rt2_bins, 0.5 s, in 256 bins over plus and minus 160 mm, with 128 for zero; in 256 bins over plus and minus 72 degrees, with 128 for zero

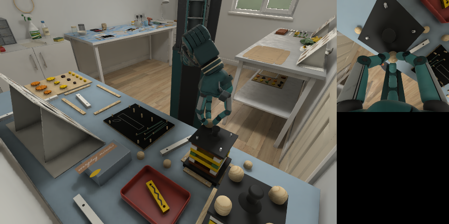R 434 116 159, 11 4 -99, -29 -95 -7, 19, tips 0 -17 153, 15 9 153, -16 9 154. Base. Camera 900 75 501, -80 -16 -58, -23 97 3

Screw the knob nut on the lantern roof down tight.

0 127 128 135 135 133 67 255 128 132 127 124 126 126 133 125 124 128 128 128
